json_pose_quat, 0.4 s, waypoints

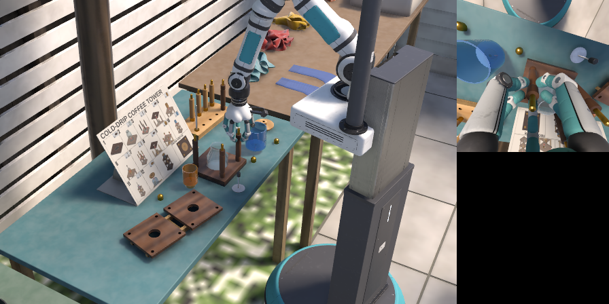R 425 168 142, 0 0 -100, 47 88 0, 30, tips 0 -23 146, 22 -7 146, 14 19 147, -13 18 146, -22 -7 146. Base. Camera -779 1612 1438, 53 -61 -59, -75 -66 0
{"arm": {"position": [0.425, 0.168, 0.142], "rotation": [0.000, 0.243, 0.970, -0.001], "gripper": 0.030, "thumb": [0.000, -0.023, 0.146], "index": [0.022, -0.007, 0.146], "middle": [0.014, 0.019, 0.147], "ring": [-0.013, 0.018, 0.146], "little": [-0.022, -0.007, 0.146]}, "base": [0.000, 0.000, 0.000]}

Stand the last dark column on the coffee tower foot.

{"arm": {"position": [0.427, 0.166, 0.195], "rotation": [-0.001, 0.237, 0.971, 0.002], "gripper": 0.036, "thumb": [0.000, -0.027, 0.146], "index": [0.026, -0.009, 0.146], "middle": [0.016, 0.022, 0.147], "ring": [-0.016, 0.022, 0.146], "little": [-0.026, -0.009, 0.146]}}
